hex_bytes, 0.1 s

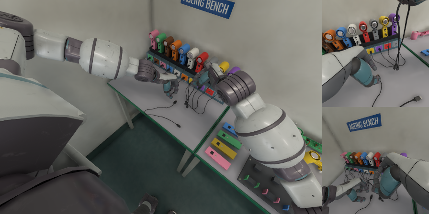R 158 460 474, -53 74 41, 60 -2 80, 0, tips 24 45 133, 28 61 134, 9 56 79. L 72 632 531, 28 94 -20, -63 2 -77, 12, tips 21 -35 153, 23 -81 155, 9 -55 93. Base. Camera 743, 0 82 57, 100 0 0

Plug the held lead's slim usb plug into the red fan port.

81B7F47EB80D7247BCFFF800800800800800800800800800800800800800800800E67800800800800800800800800800800800800
